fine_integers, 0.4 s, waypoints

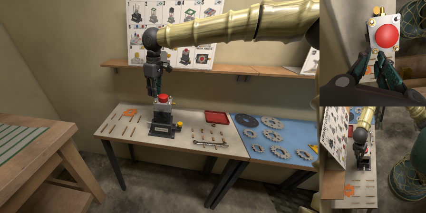R 679 41 221, 0 1 -100, -84 55 0, 19. Camera 139 1 509, 82 2 -57, 2 -100 0
67872,4071,22099,-14939,27580,113,1936

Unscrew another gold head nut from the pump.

68786,2732,22074,-2626,31262,97,1937
